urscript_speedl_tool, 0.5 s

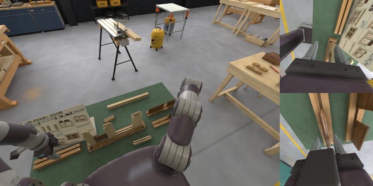R 332 845 526, 9 100 4, -40 0 92, 44. L -430 633 154, 1 100 0, -40 1 92, 54. Base. Camera 1699, 0 75 66, 100 0 0

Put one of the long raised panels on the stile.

speedl(in_tool([0.000, 0.000, -0.001, 0.00, 0.00, 0.00]), a=5) # right
rq_move(255) # right
speedl(in_tool([0.000, 0.000, 0.000, 0.00, 0.00, 0.00]), a=5) # left
rq_move(108) # left
set_base([0.000, 0.000, 0.000])
